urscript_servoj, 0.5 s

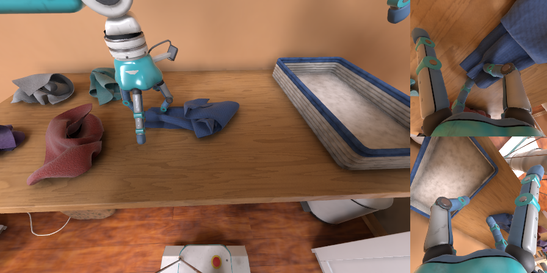R joints 66 66 -49 124 94 -101 -19, 369 -250 207, 1 0 -100, -1 100 0, 47, tips 0 -30 123, 92 0 112, 0 30 123, -96 0 109. L joints 60 35 -67 98 -112 87 -16, 428 124 14, 0 -2 -100, 6 -100 2, 27, tips 0 20 122, 93 0 111, 0 -20 123, -96 0 109. Torso joints 511. Base. Head 0 48. Camera 155 0 233, 67 0 -74, 0 -100 0
servoj([1.1542, 1.1455, -0.8512, 2.1724, 1.6474, -1.7610, -0.3266]) # right
rq_move(160) # right
set_thumb([0.000, -0.030, 0.123]) # right
set_index([0.092, 0.000, 0.112]) # right
set_middle([0.000, 0.030, 0.123]) # right
set_ring([-0.096, 0.000, 0.109]) # right
servoj([1.0390, 0.6162, -1.1742, 1.7040, -1.9617, 1.5201, -0.2754]) # left
rq_move(201) # left
set_thumb([0.000, 0.020, 0.122]) # left
set_index([0.093, 0.000, 0.111]) # left
set_middle([0.000, -0.020, 0.123]) # left
set_ring([-0.096, 0.000, 0.109]) # left
set_torso([0.511])
set_base([0.000, 0.000, 0.0000])
set_head([0.0005, 0.8382])

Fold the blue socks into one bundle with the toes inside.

servoj([1.1550, 1.1444, -0.8516, 2.1710, 1.6474, -1.7616, -0.3268]) # right
rq_move(161) # right
set_index([0.096, 0.000, 0.108]) # right
servoj([1.0372, 0.6164, -1.1781, 1.7007, -1.9639, 1.5212, -0.2764]) # left
rq_move(232) # left
set_thumb([0.000, 0.013, 0.123]) # left
set_index([0.097, 0.000, 0.108]) # left
set_middle([0.000, -0.011, 0.123]) # left
set_ring([-0.097, 0.000, 0.109]) # left
set_base([0.000, 0.000, -0.0004])
set_head([0.0023, 0.8378])
